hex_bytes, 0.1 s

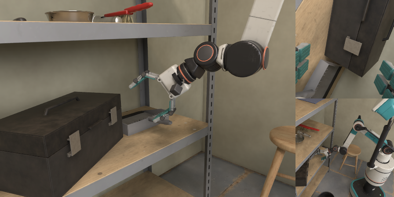R -20 209 732, -77 58 26, -55 -81 19, 120. Camera 908, -1 26 97, 100 3 0

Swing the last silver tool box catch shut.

done
